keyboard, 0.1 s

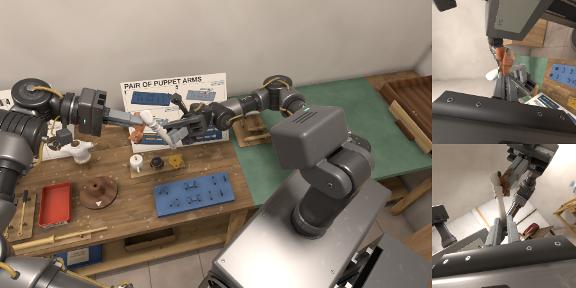R -86 589 456, -32 -48 -82, -90 43 10, 14. L -155 512 444, 95 31 5, -31 95 8, 2. Base. Camera 1047, 4 80 60, 100 -5 0

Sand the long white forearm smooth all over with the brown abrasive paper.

R> x14 L> d4 f4 w1 x2
